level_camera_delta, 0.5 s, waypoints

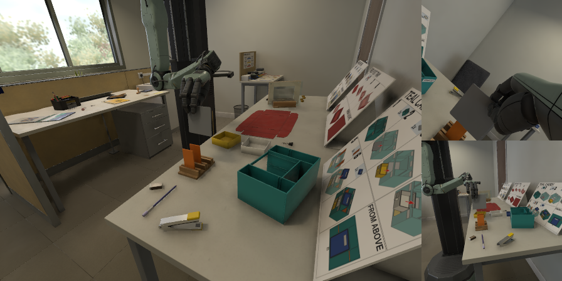R -67 179 655, -20 88 -42, -30 -46 -83, 0, tips 28 74 135, 30 87 150, 5 83 148, -13 48 80. Base. Camera 1154, -3 41 91, 100 7 0

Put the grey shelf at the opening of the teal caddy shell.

R500544500500500500501t500517486i500484496m501487494r499500500
